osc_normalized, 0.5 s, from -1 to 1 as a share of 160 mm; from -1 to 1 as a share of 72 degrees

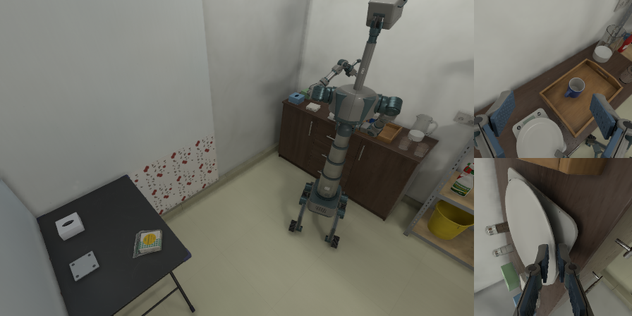R 527 75 40, 79 0 -61, -61 0 -79, 12. L 613 9 433, 42 -71 -57, -86 -51 -1, 96. Base. Camera -1715 7 1310, 68 35 -64, 44 -90 -2

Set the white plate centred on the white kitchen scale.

[-0.030, 0.001, 0.024, 0.000, 0.000, 0.000, 0.56, 0.000, 0.000, 0.000, 0.000, 0.000, 0.000, -1.00, 0.000, 0.000, 0.000]
